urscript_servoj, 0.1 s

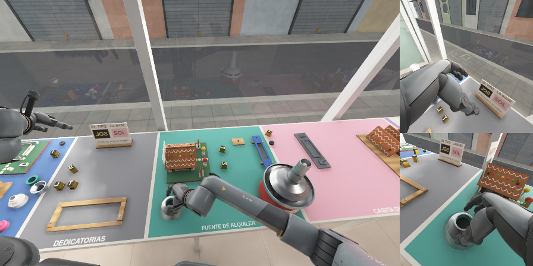R joints 25 22 -62 94 -157 46 -124, 369 156 42, -22 39 -90, 93 37 -7, 45, tips 17 5 124, 27 88 125, 6 44 75, -13 40 67. L joints 43 124 -81 119 26 -29 154, 501 581 327, 56 -16 -81, -26 -96 0, 80, tips 17 2 124, 28 -95 125, 6 -95 124, -13 -40 67. Torso joints 724. Base. Camera 130 10 729, 69 8 -72, 11 -99 0
servoj([0.4399, 0.3825, -1.0736, 1.6453, -2.7373, 0.8095, -2.1590]) # right
rq_move(136) # right
set_thumb([0.017, 0.005, 0.124]) # right
set_index([0.027, 0.088, 0.125]) # right
set_middle([0.006, 0.044, 0.075]) # right
set_ring([-0.013, 0.040, 0.067]) # right
servoj([0.7424, 2.1680, -1.4166, 2.0803, 0.4617, -0.5018, 2.6909]) # left
rq_move(42) # left
set_thumb([0.017, 0.002, 0.124]) # left
set_index([0.028, -0.095, 0.125]) # left
set_middle([0.006, -0.095, 0.124]) # left
set_ring([-0.013, -0.040, 0.067]) # left
set_torso([0.724])
set_base([0.000, 0.000, 0.0000])

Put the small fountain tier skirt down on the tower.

servoj([0.4393, 0.3819, -1.0739, 1.6456, -2.7384, 0.8098, -2.1584]) # right
rq_move(140) # right
set_thumb([0.017, 0.007, 0.124]) # right
set_index([0.027, 0.086, 0.125]) # right
set_middle([0.006, 0.043, 0.075]) # right
set_ring([-0.013, 0.040, 0.068]) # right
set_base([0.000, 0.000, 0.0004])
